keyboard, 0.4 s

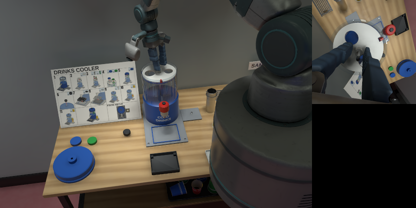R -30 634 1020, 14 98 -11, -62 0 -79, 31. Base. Camera 936, -4 64 77, 100 6 0

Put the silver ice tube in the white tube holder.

> d13 r66 s4 q1
